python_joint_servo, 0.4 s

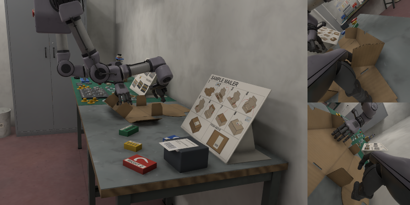R joints 18 -3 84 47 -84 -95, 538 -103 92, 33 21 -92, -6 98 20, 22, tips 15 21 109, 23 71 110, 5 44 74, -11 40 66, -27 38 59. L joints -3 -7 100 31 -92 -86, 365 120 15, 4 -3 -100, -5 100 -3, 96, tips 15 13 122, 26 -105 124, 5 -107 125, -16 -107 122, -39 -101 104. Torso joints 581. Base. Camera -48 -1474 420, 36 91 -23, 93 -36 3
right.servo_j([0.310, -0.044, 1.472, 0.821, -1.472, -1.657])
right.gripper.move(0.022)
right.move_thumb(0.015, 0.021, 0.109)
right.move_index(0.023, 0.071, 0.110)
right.move_middle(0.005, 0.044, 0.074)
right.move_ring(-0.011, 0.040, 0.066)
right.move_little(-0.027, 0.038, 0.059)
left.servo_j([-0.055, -0.127, 1.739, 0.546, -1.606, -1.504])
left.gripper.move(0.096)
left.move_thumb(0.015, 0.013, 0.122)
left.move_index(0.026, -0.105, 0.124)
left.move_middle(0.005, -0.107, 0.125)
left.move_ring(-0.016, -0.107, 0.122)
left.move_little(-0.039, -0.101, 0.104)
torso.move(0.581)
base.move(0.000, 0.000, 0.000)

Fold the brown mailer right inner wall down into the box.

right.servo_j([0.319, -0.040, 1.344, 0.836, -1.392, -1.746])
right.gripper.move(0.018)
right.move_thumb(0.015, 0.022, 0.109)
right.move_index(0.023, 0.070, 0.110)
right.move_middle(0.005, 0.044, 0.075)
right.move_ring(-0.011, 0.040, 0.067)
right.move_little(-0.027, 0.037, 0.059)
left.servo_j([-0.058, -0.130, 1.716, 0.513, -1.594, -1.509])
left.gripper.move(0.089)
left.move_thumb(0.016, 0.008, 0.123)
left.move_index(0.026, -0.105, 0.125)
left.move_middle(0.005, -0.083, 0.127)
left.move_ring(-0.016, -0.106, 0.122)
left.move_little(-0.040, -0.102, 0.104)
